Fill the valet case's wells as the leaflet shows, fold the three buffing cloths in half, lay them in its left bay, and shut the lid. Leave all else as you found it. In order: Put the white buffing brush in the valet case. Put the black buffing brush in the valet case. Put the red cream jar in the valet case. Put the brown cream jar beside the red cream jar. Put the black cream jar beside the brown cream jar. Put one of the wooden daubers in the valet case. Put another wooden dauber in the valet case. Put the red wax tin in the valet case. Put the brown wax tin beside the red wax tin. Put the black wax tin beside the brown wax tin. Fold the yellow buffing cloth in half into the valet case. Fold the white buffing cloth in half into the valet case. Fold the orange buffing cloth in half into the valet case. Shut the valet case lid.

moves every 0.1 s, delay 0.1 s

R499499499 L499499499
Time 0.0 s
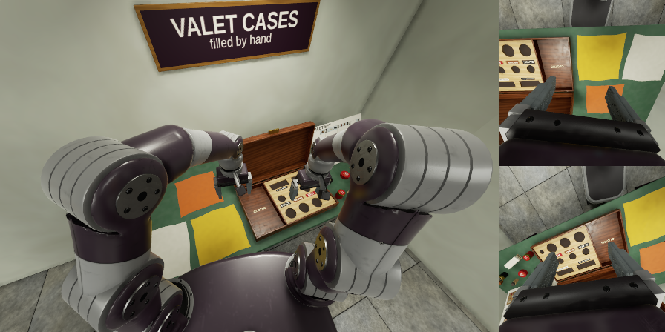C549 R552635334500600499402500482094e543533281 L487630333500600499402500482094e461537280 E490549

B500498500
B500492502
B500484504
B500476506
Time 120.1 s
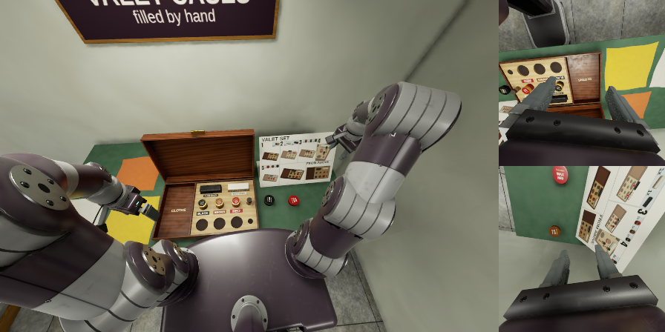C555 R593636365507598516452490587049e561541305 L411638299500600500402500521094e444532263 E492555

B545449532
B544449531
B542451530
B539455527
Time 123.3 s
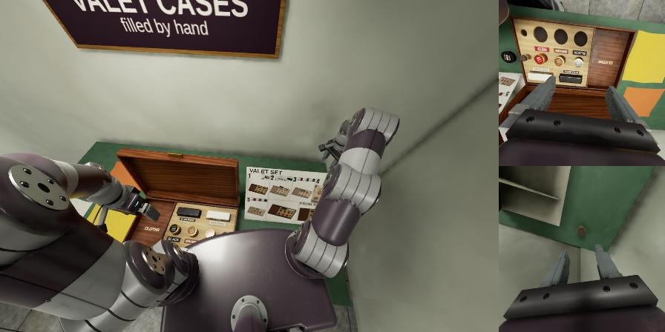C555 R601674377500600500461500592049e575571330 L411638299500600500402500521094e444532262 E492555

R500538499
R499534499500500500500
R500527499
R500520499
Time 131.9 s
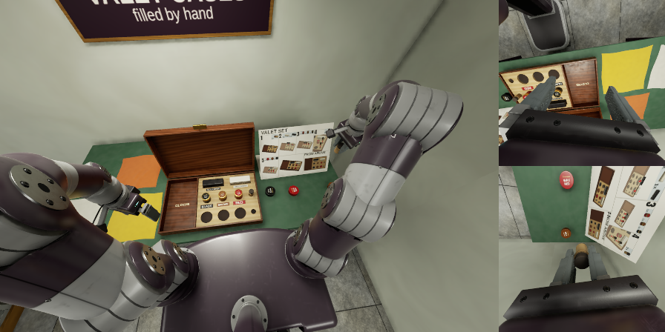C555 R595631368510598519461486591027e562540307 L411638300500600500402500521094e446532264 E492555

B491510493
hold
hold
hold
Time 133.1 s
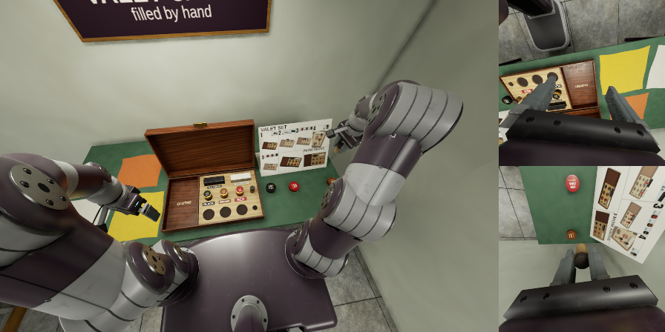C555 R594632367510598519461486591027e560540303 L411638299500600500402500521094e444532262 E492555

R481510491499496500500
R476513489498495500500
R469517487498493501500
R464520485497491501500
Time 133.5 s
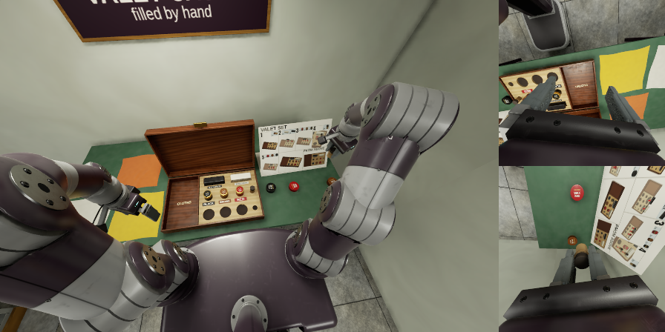C555 R587636364509598518456488589027e558540303 L411638299500600500402500521094e444532262 E492555

R462521483497491501500
R461522483497491501500
R461522483497491501500
R461522483497491501500
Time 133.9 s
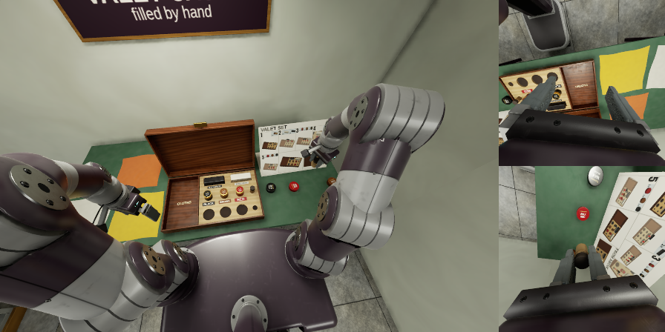C555 R570647357506599514444492582027e553539302 L411638299500600500402500521094e444532262 E492555

R462522483498491501500
R462522483498491501500
R461522483497491501500
R461522483497491501500
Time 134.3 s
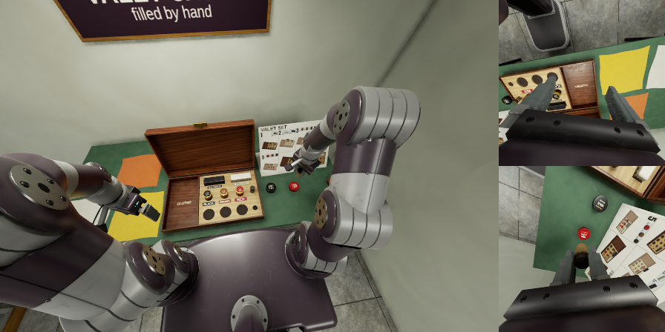C555 R554656350504599511433495574027e547541304 L411638299500600500402500521094e444532262 E492555

R461522483497491502500
R461522483497491502500
R462522483497491501500
R462522483497491501500
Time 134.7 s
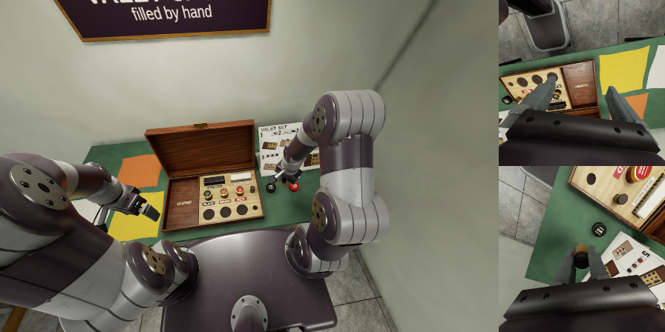C555 R540664344503600508425497567027e540545308 L411638299500600500402500521094e444532262 E492555

R461522483497491501500
R461522484498491502500
R461522483498491502500
R462522483497491501500
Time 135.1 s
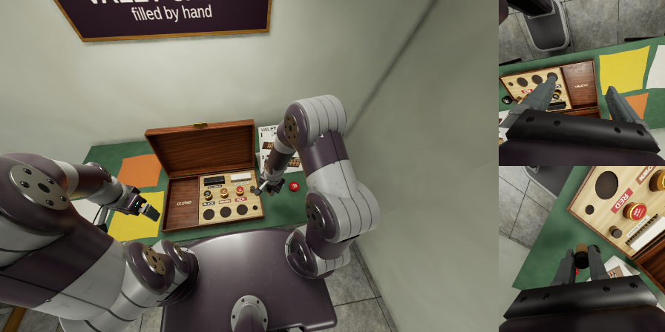C555 R522675336501600504416499555027e530550313 L411638299500600500402500521094e444532262 E492555

R466525485497492501500
R472529488498493501500
R483530493
R493529497
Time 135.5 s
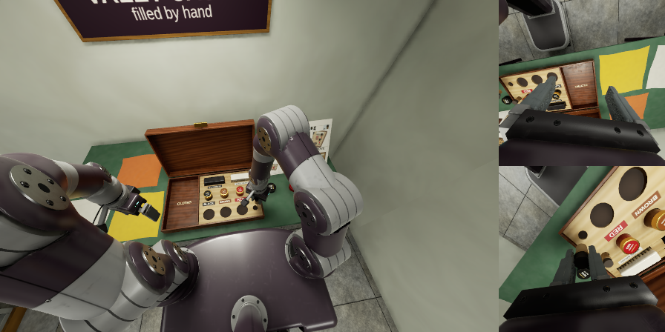C555 R509686331501600500411501545027e517559317 L411638299500600500402500521094e445532262 E492555

R499523499500500501500e495522509 Le500499500
R501517499e499517504 Le500499500
R501509499e500509502
Re500503501
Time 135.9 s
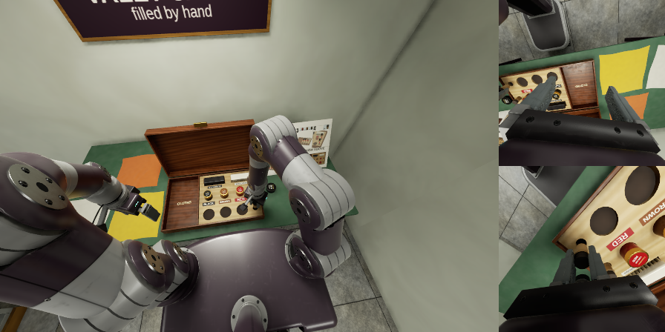C555 R508695330500600500411500545027e514568320 L411638299500600500402500521094e444532262 E492555

hold
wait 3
R502499500
hold
hold
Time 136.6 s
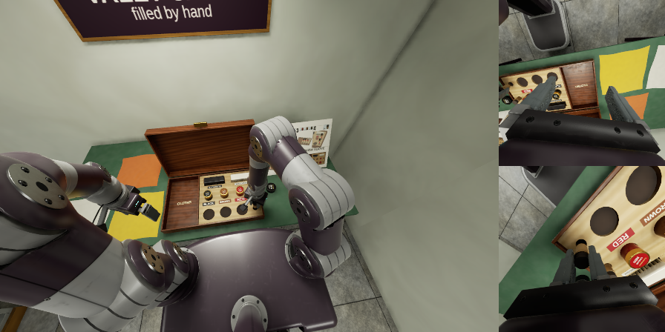C555 R508695330500600500411500545027e514569320 L411638299500600500402500521094e444532262 E492555

hold
R501501500
R501503499
R502505499e497504506
R501505499e496504509 Le500501500
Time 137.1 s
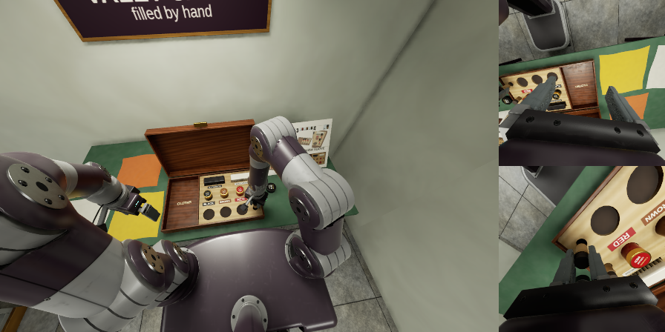C555 R508696331500600500411500545027e514569321 L411638299500600500402500521094e444532262 E492555

R501505500
R500505499
R500504499
R501505499
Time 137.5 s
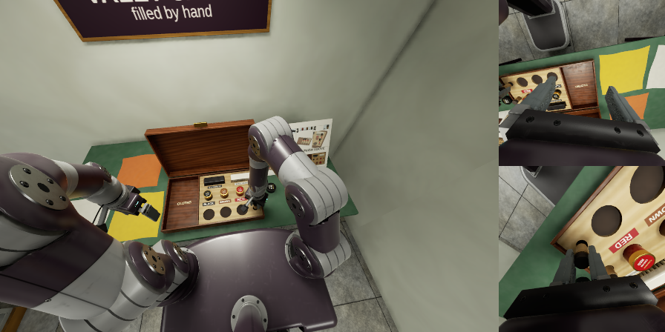C555 R508698331500600500411500545027e513571323 L411638299500600500402500521094e445532262 E492555

R501506499
R500505499
R501499499
hold
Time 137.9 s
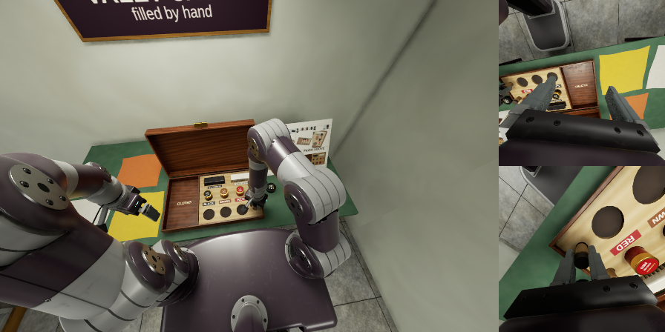C555 R508701330500600500411500545027e512574324 L411638299500600500402500521094e445532262 E492555

hold
R500499500
hold
hold
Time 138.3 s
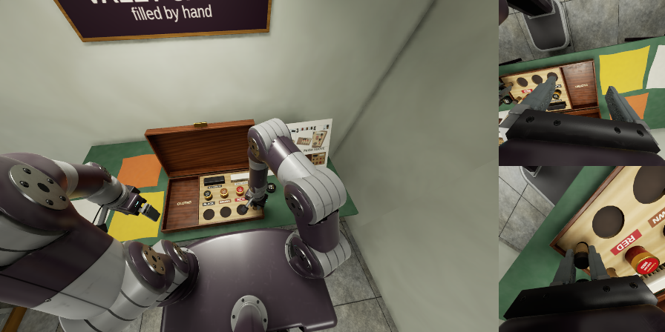C555 R508700330500600500411500545027e512573324 L411638299500600500402500521094e444532262 E492555

hold
R500499499
R499498499
hold
hold
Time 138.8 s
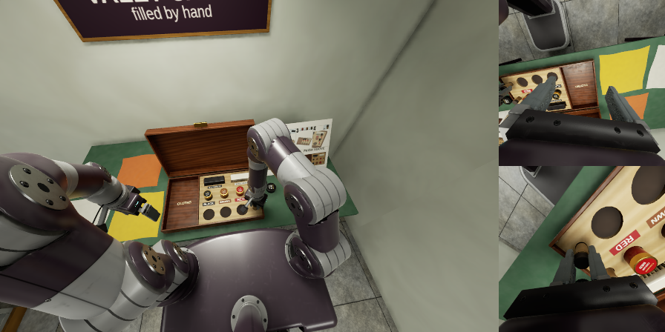C555 R508700330500600500411500545027e512573324 L411638299500600500402500521094e444532262 E492555

R501501499
R501503499
R501504500
R501505500
